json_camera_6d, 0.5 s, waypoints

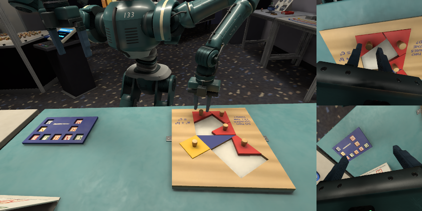R -269 -173 511, 8 82 57, 91 18 -38, 110. L 178 7 656, 7 81 58, 91 19 -38, 36. Base. Camera 449, -8 -82 -57
{"right": {"position": [-0.269, -0.173, 0.511], "rotation": [0.418, -0.549, 0.724, 0.905, 0.185, -0.383], "gripper": 0.110}, "left": {"position": [0.178, 0.007, 0.656], "rotation": [0.415, -0.549, 0.726, 0.907, 0.186, -0.378], "gripper": 0.036}, "base": [0.000, 0.000, 0.000]}

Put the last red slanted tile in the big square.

{"right": {"position": [-0.269, -0.172, 0.511], "rotation": [0.418, -0.549, 0.724, 0.905, 0.185, -0.383], "gripper": 0.110}, "left": {"position": [0.279, 0.093, 0.507], "rotation": [0.407, -0.557, 0.724, 0.910, 0.181, -0.372], "gripper": 0.036}, "base": [0.000, 0.000, 0.000]}
